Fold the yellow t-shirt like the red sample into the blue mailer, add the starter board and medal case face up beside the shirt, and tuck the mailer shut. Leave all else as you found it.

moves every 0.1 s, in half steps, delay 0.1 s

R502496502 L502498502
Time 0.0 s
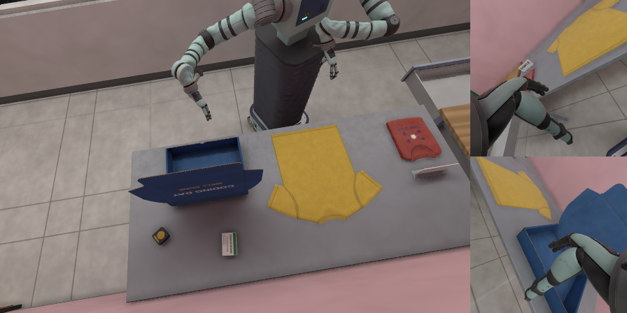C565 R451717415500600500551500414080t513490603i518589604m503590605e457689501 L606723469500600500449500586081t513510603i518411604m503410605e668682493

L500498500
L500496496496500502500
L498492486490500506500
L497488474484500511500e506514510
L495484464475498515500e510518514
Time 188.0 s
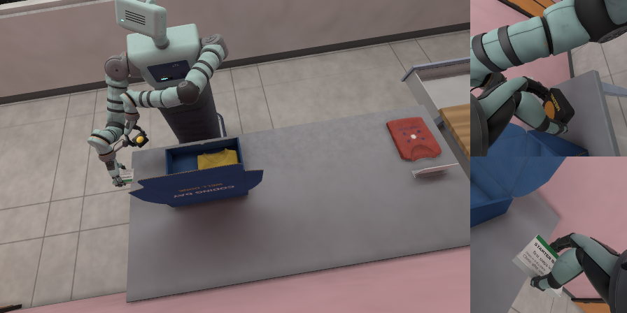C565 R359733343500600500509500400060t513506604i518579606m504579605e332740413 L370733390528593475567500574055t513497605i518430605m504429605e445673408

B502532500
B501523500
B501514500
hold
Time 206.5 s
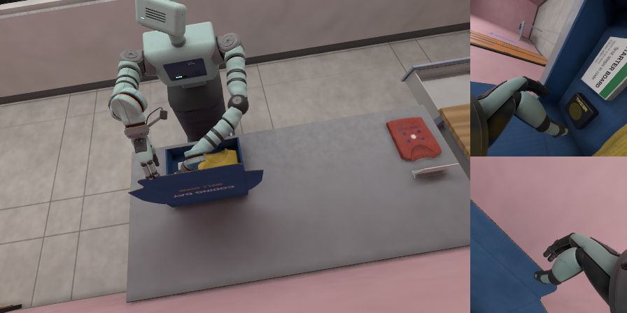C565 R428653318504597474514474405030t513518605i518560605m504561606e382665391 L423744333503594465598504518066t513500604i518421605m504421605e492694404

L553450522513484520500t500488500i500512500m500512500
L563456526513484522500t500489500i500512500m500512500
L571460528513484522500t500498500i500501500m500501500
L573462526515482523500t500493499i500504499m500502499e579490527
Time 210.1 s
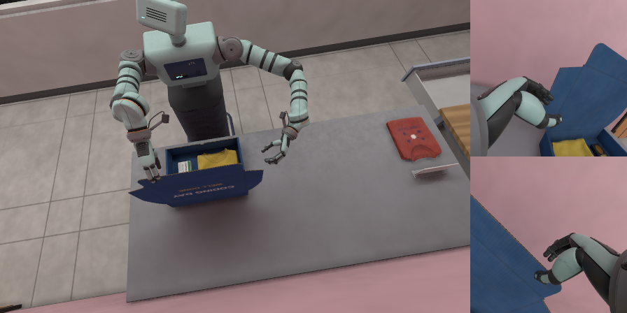C565 R429657317503597477515477404030t513518605i518560605m504561606e382666390 L518702345409533475476508597030t512482604i518440605m504439606e557700453

R496520498i500499500m500499500 L510492454508488514500
R496518500502500500500t500508498i500495499m500497499 L502494450504492506500
R498514502t500504500i500497500m500497500 L494496454502496502500
R498508502t500505499i500497499m500497499 L491496464
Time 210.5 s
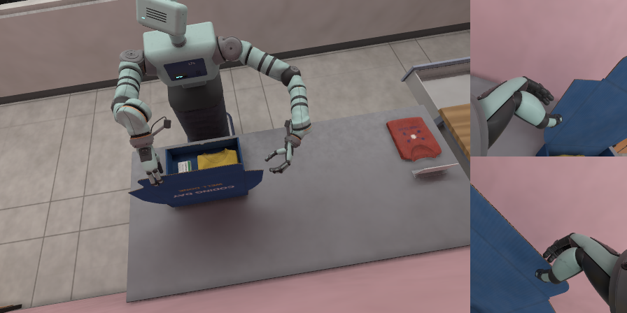C565 R429662315503598479515479403022t513522604i518557605m504558605e382668390 L520700335408526470469500595030t512482604i518440605m504439606e554700445

R498502504t500499500i500500501m500498500 L493496482
Rt500502500i500498500
Rt500508498i500495499m500497499
Rt500501500i500498500m500499500
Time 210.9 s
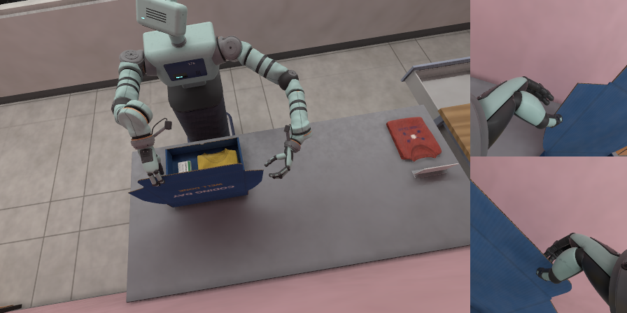C565 R429663315503598479515479403018t513524604i518555605m504556605e382669390 L520701331408526469468500595030t512482604i518440605m504439606e550700440

Rt500497500i500501500m500501500
Ri500503501
R494498502t500496501 L496496500
R492498502 L494496500
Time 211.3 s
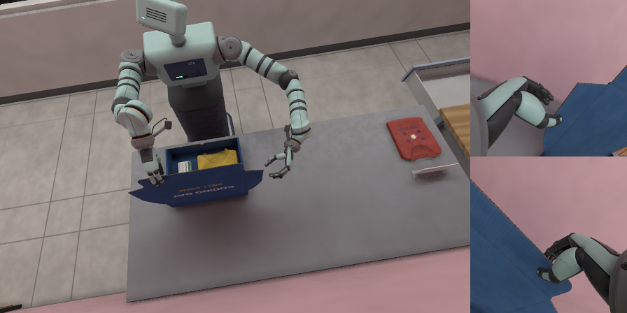C565 R429663315503598479515479403019t513524604i518555605m504556605e382669390 L520701331408526469468500595030t512482604i518440605m504439606e550700440

hold
R496498504
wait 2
Rt500505500i500495500m500496500
hold
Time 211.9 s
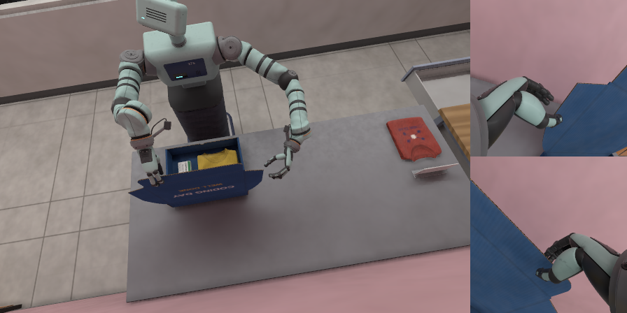C565 R429663315503598479515479403020t513523604i518555605m504556605e382669390 L519701330408526469468500595030t512482604i518440605m504439606e550700439

Rt500505500i500494500m500496500
Rt500505500i500494500m500495500
Rt500504500i500494500
Rt500504500i500494500m500495500
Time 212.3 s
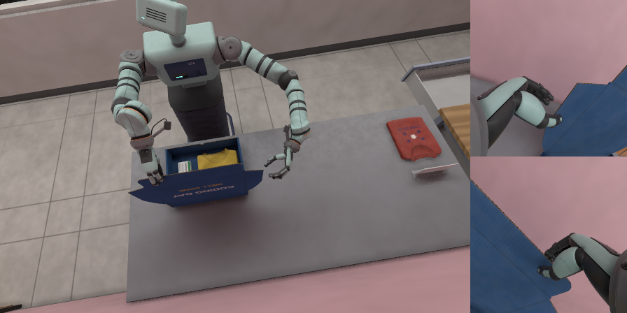C565 R429663315503598479515479403008t513529605i518548606m504551605e382669390 L519701330408526469468500595030t512482604i518440605m504439606e550700439

Rt500504500i500494499m500495500
Rt500504500m500495500
Rt499500500i500498499m500495500
Rt500504499i499497499m500500499
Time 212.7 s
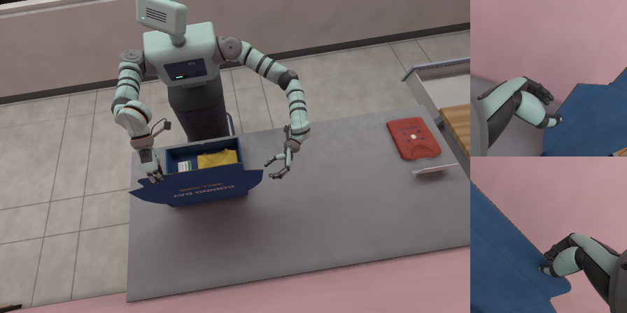C565 R429663315503598479515479403001t513531605i518544606m504545605e382669390 L519701330408526469468500595030t512482604i518440605m504439606e550700440

Rt501510496i499493497m500499498
Rt502516494i499489496m500498498
Rt502517493i499488495m500496498
R496496506498500500500t501515494
R496498508492500498500
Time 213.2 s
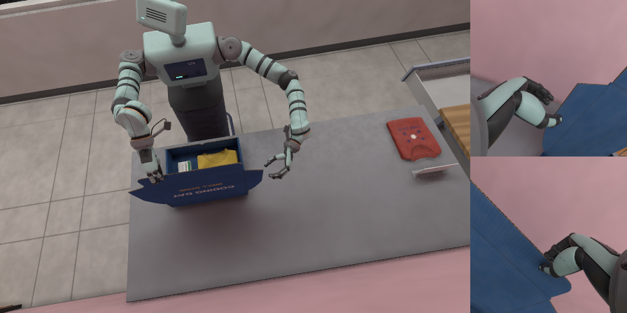C565 R428663315503598479515478403000t513533604i519544606m504545604e382669390 L519701330408526469468500595030t512482604i518440605m504439606e550700439

R496498510486500498500i498488495
R496498514482500497500
R495500518478500497500
R493502522472500495500
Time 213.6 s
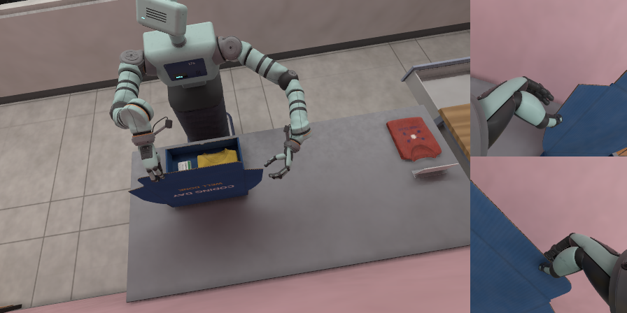C565 R428663317505594468514467407000t513533604i519544606m503545604e378675388 L519701330408526469468500595030t512482604i518440605m504439606e550700440

R493504524470500495500
R493506522468500495500
R495510520468500495500
R493512520466500495500
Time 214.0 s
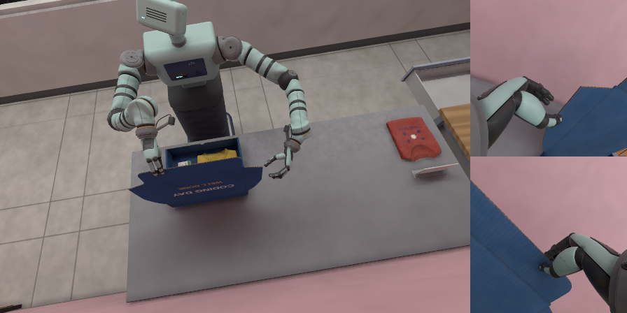C565 R428663321508584446512446417000t513533604i519544606m503545605e369685387 L519700330408526469468500595030t512482604i518440605m504439606e550700439

R493516520466500495500
R495518516470500497500
R496520514472498497500
R496524512474498497500e468536511
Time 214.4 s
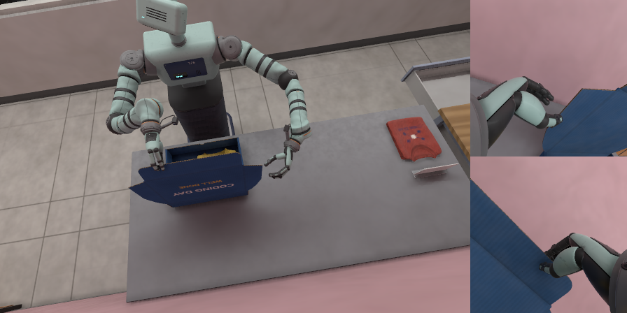C565 R427664325511568428510427432000t513534604i519547607m503546605e362694389 L519700331408526469468500595030t512482604i518440605m504439606e550700439

R496528510474500497500t501512495i497484493e472534511
R496530506474500497500t501513495i497484494
R496532504476500497500 L498500498
R494532500478500497500
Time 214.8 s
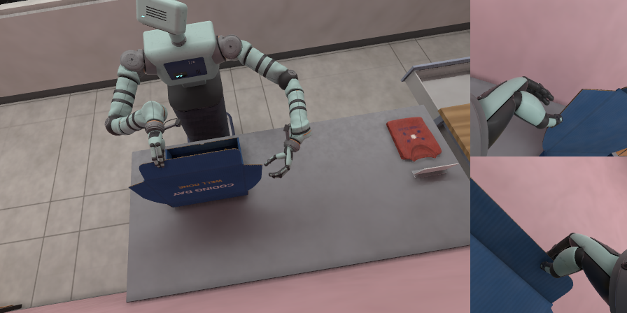C565 R427667329513552416508415448000t512537603i516548607m503547605e356701391 L520700331408526469468500595030t512482604i518440605m504439606e550700439

R496524500484500497500
R496514498492500500500
hold
R496506496
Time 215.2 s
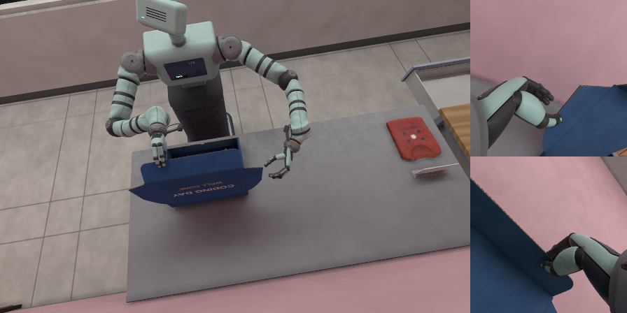C565 R427670329514543411507410457000t513538603i517548607m503548606e354706393 L519701331408526469468500595030t512482604i518440605m504439606e550700439

hold
R496508496
R496514498
R496520500496502500500
R494524502488502498500
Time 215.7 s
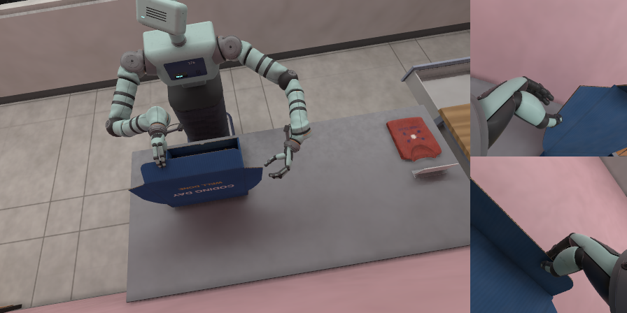C565 R427670330514543411507410457000t513538603i517548607m503548606e353707393 L520701331408526469468500595030t512482604i518440605m504439606e550700439

R494528502480500495500
R494530500478500497500e486524512
R496528498478500497500e488520512
R496528498476500497500e494524512
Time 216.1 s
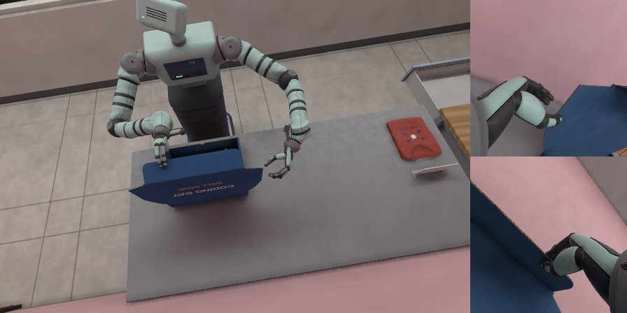C565 R426674331514530406505405470000t513537603i517548607m503548606e351712395 L520701331408526469468500595030t512482604i518440605m504439606e550700439

R496528498476502497500e496524512
R496528496476502495500
R496528494476500495500
R496528492476500497500
